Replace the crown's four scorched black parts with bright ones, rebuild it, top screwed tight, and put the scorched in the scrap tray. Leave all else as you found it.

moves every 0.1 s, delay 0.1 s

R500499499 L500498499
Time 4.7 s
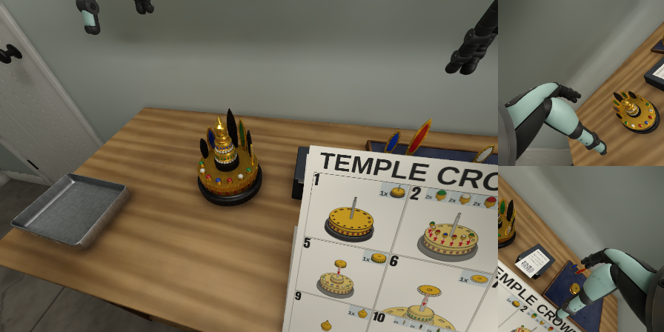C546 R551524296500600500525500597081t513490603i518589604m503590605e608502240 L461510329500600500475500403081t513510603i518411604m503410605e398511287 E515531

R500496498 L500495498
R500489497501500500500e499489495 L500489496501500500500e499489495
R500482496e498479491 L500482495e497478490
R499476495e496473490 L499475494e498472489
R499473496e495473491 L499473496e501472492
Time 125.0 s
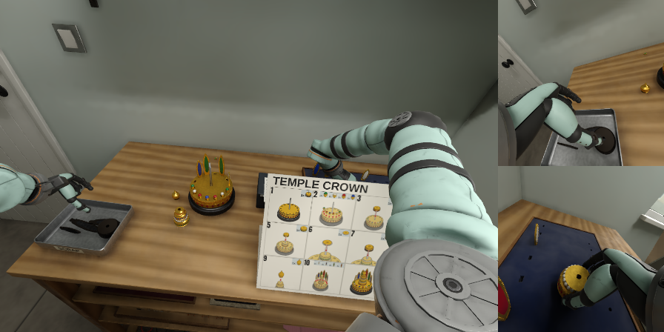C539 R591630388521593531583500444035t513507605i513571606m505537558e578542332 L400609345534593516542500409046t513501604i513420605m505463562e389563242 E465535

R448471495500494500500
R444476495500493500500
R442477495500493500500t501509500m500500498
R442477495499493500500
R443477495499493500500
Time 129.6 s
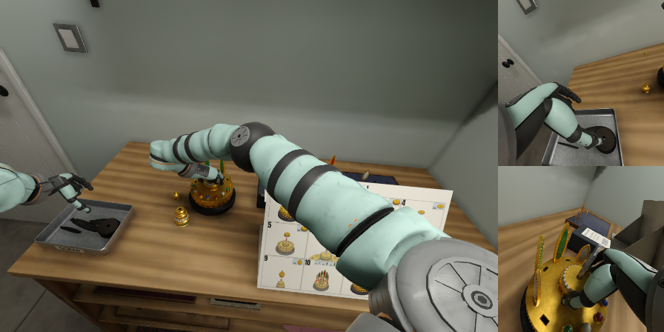C539 R476626381503593537600500492035t514506605i512571605m505538552e506553329 L401610345534593516542500409046t513501604i513420605m505463562e390563242 E465535

Rt499510500
hold
R502498499t499507500i501494500
Rt500502500i500498500
R501497499t501499500i500501500
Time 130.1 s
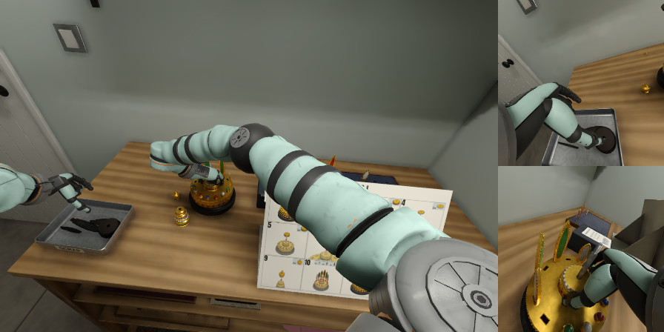C539 R476626381503593537600500492035t513506605i512571605m505538552e506554329 L401610345534593516542500409046t513501604i513420605m505463562e390563243 E465535

R501496499t501499500i500501500
R501494498t501498500i500502500
R502485498t501497500i500502500
R502473499t500494500i500506500m500500502
R501463499i500507500m500499505
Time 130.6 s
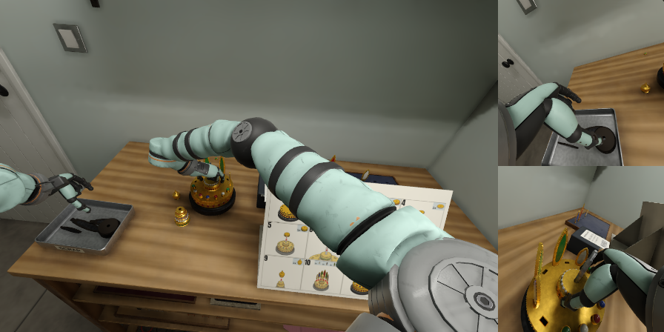C539 R476621381503593538600500492040t514503605i512574605m505538552e507551329 L401610345534593516542500409046t513501604i513420605m505463562e390563243 E465535

R501458499i500505500
R501456498m500500505
R502454497m500500505
R506450493i501500500m500500505
R509447488e514465497
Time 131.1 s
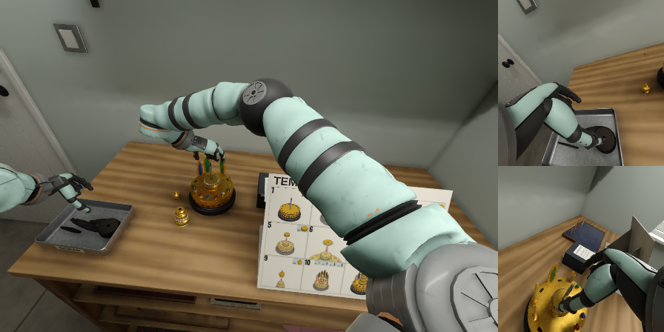C539 R476598380502593538600500493047t513499605i512580605m505537560e510534330 L401610345534593516542500409046t513501604i513420605m505463562e390563243 E465535

R513446483
R516447479
R516448478
R515450479
R512460483
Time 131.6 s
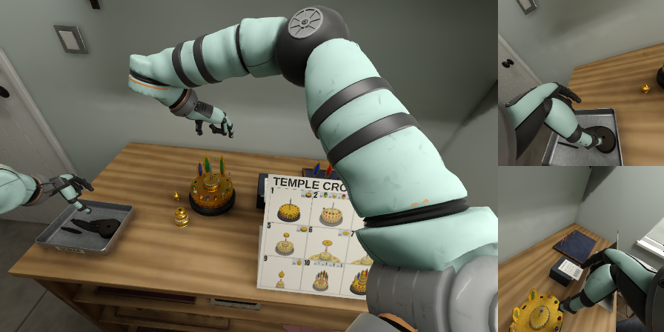C539 R483569371502592538600501493047t513499605i513580605m505537562e521512326 L401610345534593516542500409046t513501604i513420605m505463562e390563243 E465535

R508472488
R504485494
R502495498
hold
hold
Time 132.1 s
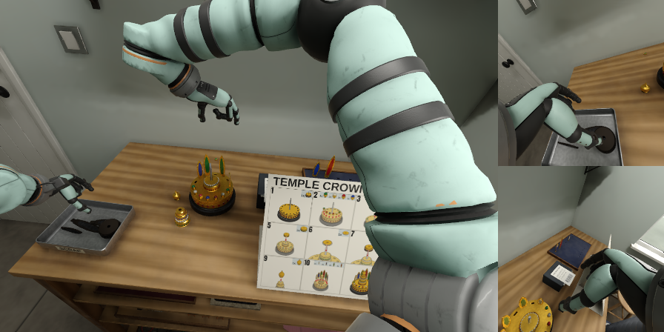C539 R486560367503593537600500492047t513499605i513580605m505537562e526503322 L401610346534593516542500409046t513501604i513420605m505463562e390564243 E465535

hold
R501499498500500501500
R500502499498500503500
R499506499496500506500
R498510498495500509500e507505505
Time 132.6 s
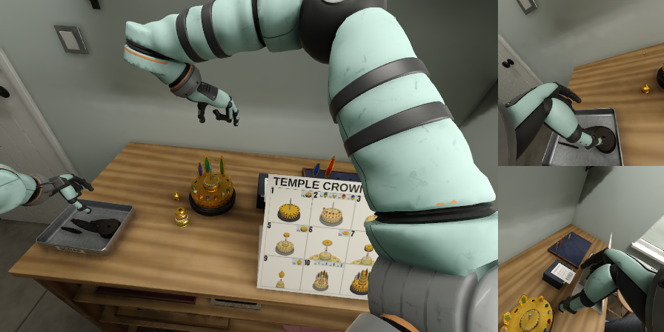C539 R485561367500594535600503492047t513499605i513580605m505537562e527503323 L401610345534593516542500409046t513501604i513420605m505463562e390563243 E465535

R497512496493501513500e509503504
R494513494491502517500e513505506
R490514492490503521500e517507508
R486513490489506526500e520508509
R481510488487510531500e523508509
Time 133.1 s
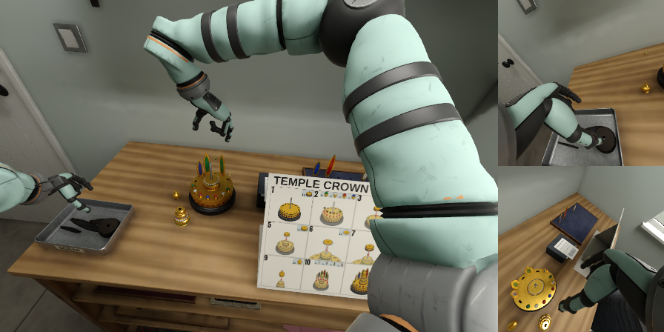C539 R479569363467592520591537483047t513499605i513580605m505537562e537506326 L401609345534593516542500409046t513501604i513420605m505463562e390563243 E465535

R477503487485514534500e527510509
R473494488484519538500e531513509
R472483491481525541500e533513507
R473470497478530542500e534514505
R478457506474535543500e535514503
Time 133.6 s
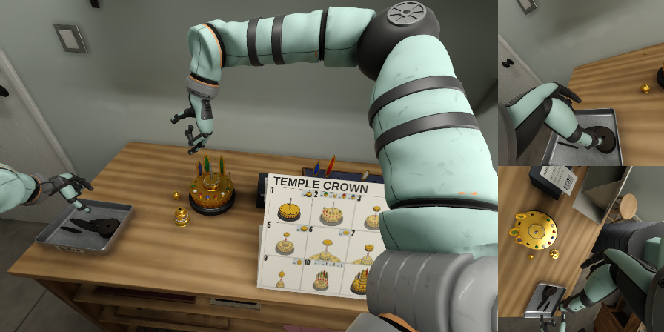C539 R462563358419555522532571438047t513499605i513580605m505537562e553511330 L401610345534593516542500409046t513501604i513420605m505463562e390563243 E465535

R488448517470540543500e538514500
R501442530467544543500e540515497
R517441541463546542500e540516495
R535445549459547540500e539516492
R551455554457547539500e538515489
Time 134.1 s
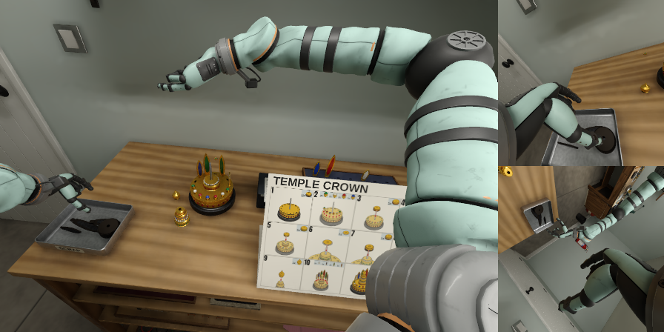C539 R464535375426521564437514423047t513499605i513580605m505537562e570517328 L401610345534593516542500409046t513501604i513420605m505463562e390563243 E465535

R565469553456547537500
R576483548456545535500
R585496540458544532500
R591508530461543528500
R594518518463542523500
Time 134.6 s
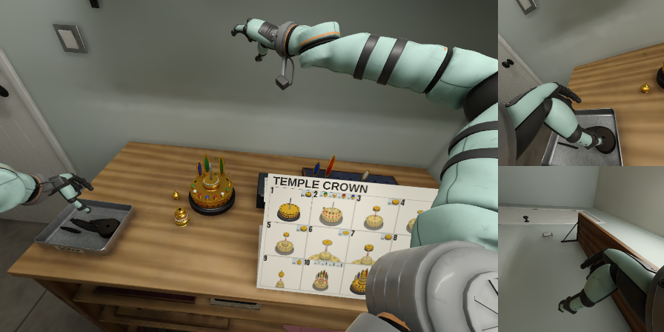C539 R511528404476557578433431529047t513499605i513580605m505537562e594524316 L401610345534593516542500409046t513501604i513420605m505463562e389563243 E465535

R594526506466540517500
R591530494468536511500
R586531483470531507500
R577531475472526504500
R566528469474521502500
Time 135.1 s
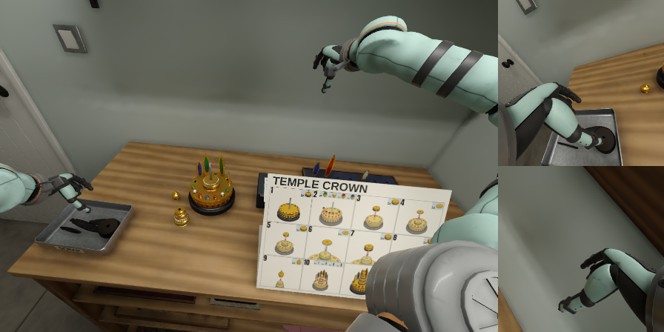C539 R559546399499591541487460591047t513499605i513580605m505537562e608529301 L400610345534593516542500409046t513501604i513420605m505463562e389563243 E465535

R555524466476516501500
R544521467479511501500
R534516471482508501500
R525512475486506501500e505505491
R516507481490503501500e504506494
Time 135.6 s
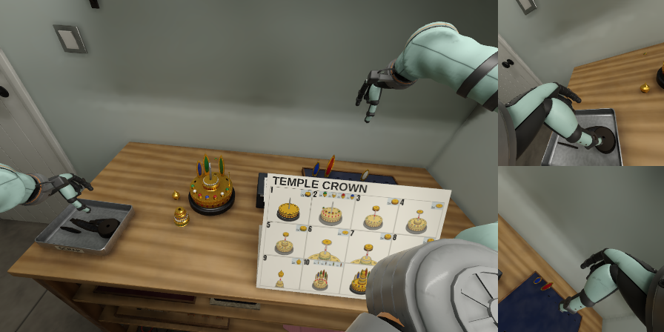C539 R582558381501600506507494600047t513499605i513580605m505537562e613532291 L400610346534593516542500409046t513501604i513420605m505463562e389563243 E465535

R509503488494501501500
R504500494497501500500
hold
hold
hold
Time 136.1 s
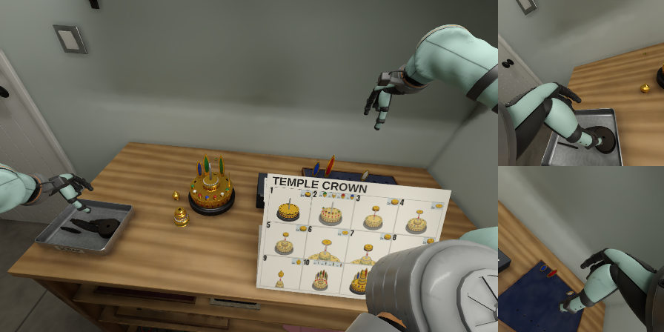C539 R584559378500600500509500600047t513499605i513580605m505537562e614532290 L400610346534593516542500409046t513501604i513420605m505463562e389563243 E465535

hold
hold
R499498498
R498498498
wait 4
Rt499498500i501502500m499500507
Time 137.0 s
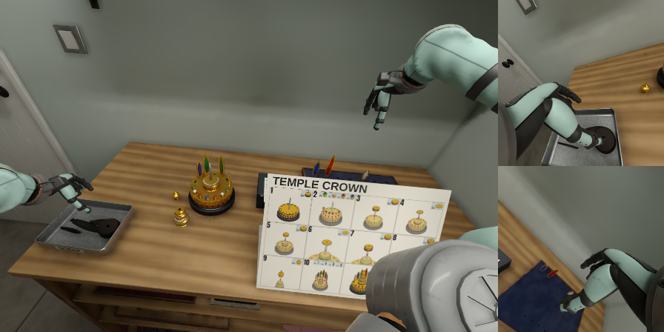C539 R584559378500600500509500600047t513499605i513580605m505537562e614532290 L400610346534593516542500409046t513501604i513420605m505463562e389563243 E465535

Rt499495500i504506500m499506524
Rt500493499i506508500m499529539
Rt500493498i506507499m501548534
Rm501546519
Rt500497499m501527504
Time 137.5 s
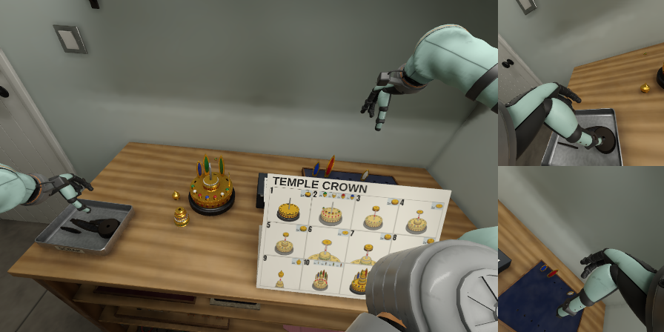C539 R584559378500600500509500600075t513492604i519588605m505570604e614532290 L400610346534593516542500409046t513501604i513420605m505463562e389563243 E465535

Rm500512500
Rm500505500
hold
hold
hold
R500507504t500509502i500496501m500496500
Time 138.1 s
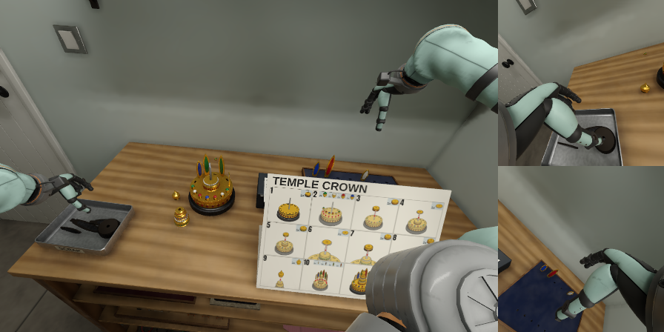C539 R584559378500600500509500600081t513489603i520588605m505590605e614532290 L400610346534593516542500409046t513501604i513420605m505463562e389563243 E465535

R501518512t500515502i500490501m500491500
R502529521t500516501i500489500m500489500
R502538526t500512500m500489500
R502542529t500510500i500493499m500488500
R503543529t500512500i500489500m500488500
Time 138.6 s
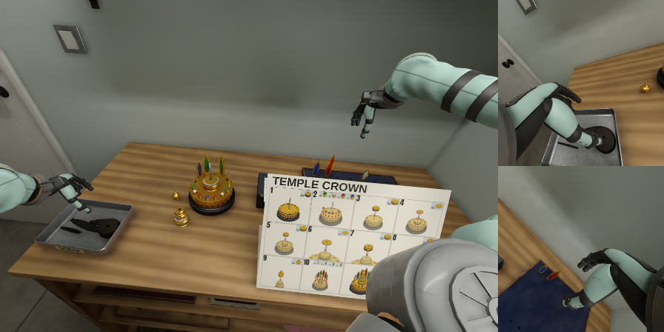C539 R585577391500600499509501600055t513508605i520575605m505575606e610530298 L400610346534593516542500409046t513501604i513420605m505463562e389563243 E465535

R503543529t500514500i500488500m500488500
R503543529i500488500m500488500
R503542529t500503500m500489500
R502539527t500503500i500495500m500494500
R502530521t500500499i500499500m500499500
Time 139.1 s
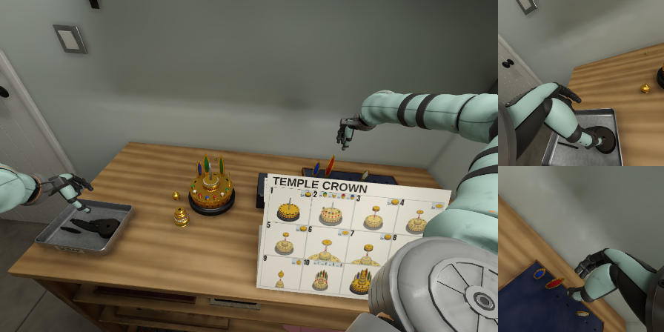C539 R586599406500600499509501600027t513520605i520560605m505559606e600530312 L400610345534593516542500409046t513501604i513420605m505463562e389563243 E465535

R502520514t500506499i500497500m500498499
R501510506t500501500i500499500
R500501501t500504499i500497499m500496499
Rt500499500i500499500m500499500
hold
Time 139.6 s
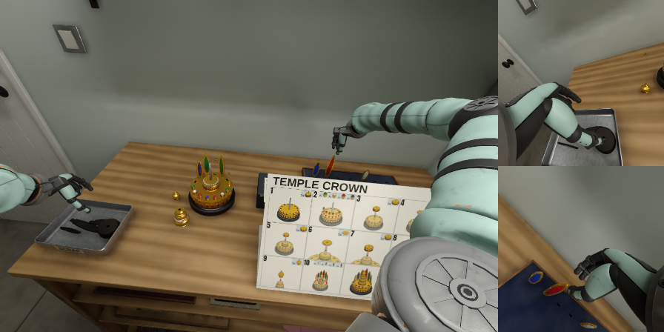C539 R587608412500600500509500600020t513524604i520557605m505556605e593534321 L400610345534593516542500409046t513501604i513420605m505463562e389563243 E465535

R499500498t500499501i500499501m500500501
R499509499t500502500i500499500m500499500
R500518499t500501500m500499500e490505509
R500524499
R499527499t500499500
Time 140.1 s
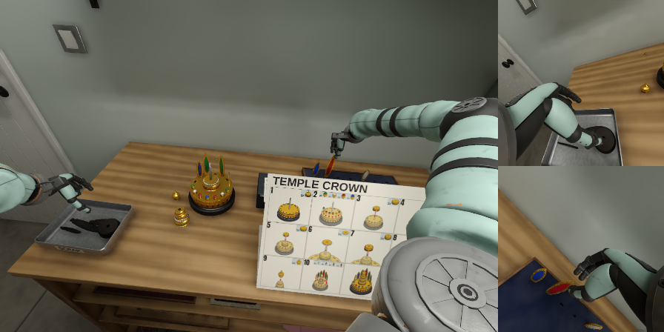C539 R587614412500600500509500600019t513524604i520556605m505555605e591535322 L400610345534593516542500409046t513501604i513420605m505463562e389563243 E465535

R500526498
R500520498
R500509498
R499501498
hold
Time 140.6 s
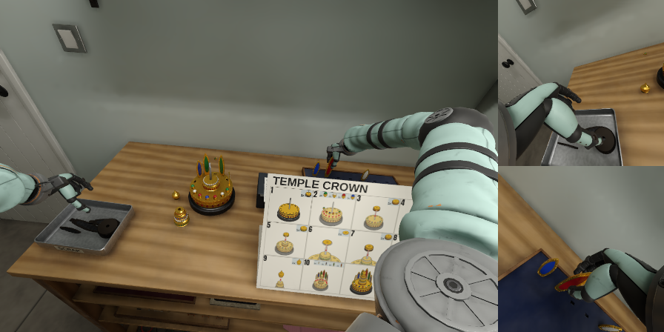C539 R587625412500600500509500600020t513523604i520556605m505555605e588541326 L400609345534593516542500409046t513501604i513420605m505463562e389563243 E465535

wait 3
Rt500504500i500495500m500495500
hold
Rt500504500i500495500
Rt500504500i500495500m500495500
Ri500495500m500495500
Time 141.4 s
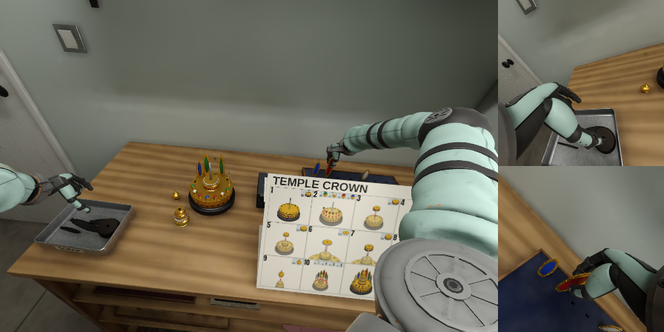C539 R587625412500600500509500600011t513527604i520551605m505550605e588541326 L400609345534593516542500409046t513501604i513420605m505463562e389563243 E465535

Rt500504500i500494500m500495500
Rt500504500i500494500m500495500
Rt500504500i500495500m500495500
Rt499500500i500498500m500499500
Rt500505498i499497498m500499498
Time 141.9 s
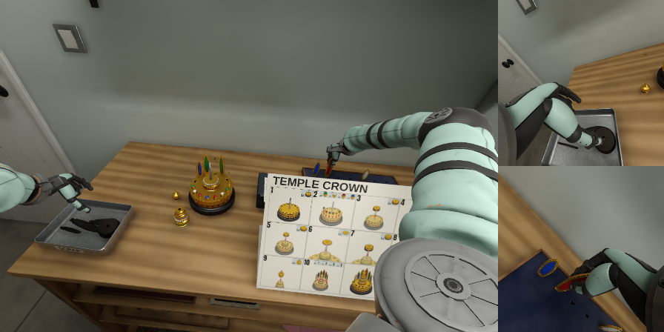C539 R587625412500600500509500600002t513530605i520545606m505544606e588541326 L400609345534593516542500409046t513501604i513420605m505463562e389563243 E465535

Rt501510496i498495497m500497497
Rt502513495i499497498m500495497
R499491498i499498498
R499478498t502514496i499496498m499494498
R500463497
